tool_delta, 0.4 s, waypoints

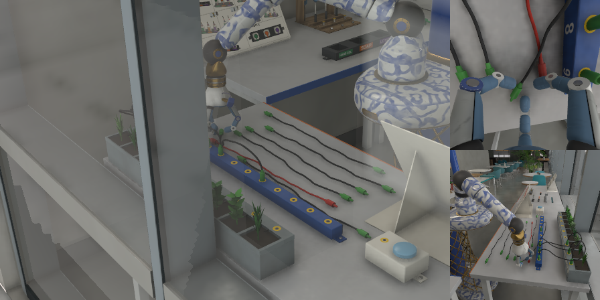R -68 996 1991, 0 99 -17, -100 0 3, 32, tips 0 -24 132, 20 12 132, -20 12 132. Base. Camera 1013, -2 47 88, 100 5 0

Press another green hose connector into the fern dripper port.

R497502522499500500491t500504501i496498501m504498501 B500500500
